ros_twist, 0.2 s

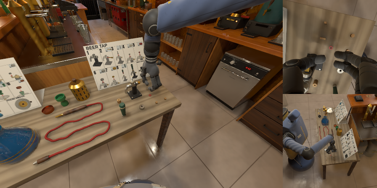R 661 -30 84, 0 0 -100, -78 -62 0, 22, tips 0 -23 159, 15 21 160, -15 22 160. Head 2 45. Camera 138 -1 538, 71 3 -71, 4 -100 0

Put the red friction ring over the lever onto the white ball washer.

twist: {linear: {x: -0.004, y: -0.008, z: -0.115}, angular: {x: 0.01, y: 0.01, z: -0.10}}
gripper: {position: 0.022}
thumb: {thumb_x: 0.000, thumb_y: 0.000, thumb_z: 0.000}
index: {index_x: 0.000, index_y: 0.000, index_z: 0.000}
middle: {middle_x: 0.000, middle_y: 0.000, middle_z: 0.000}
head: {pan: 0.00, tilt: 0.00}
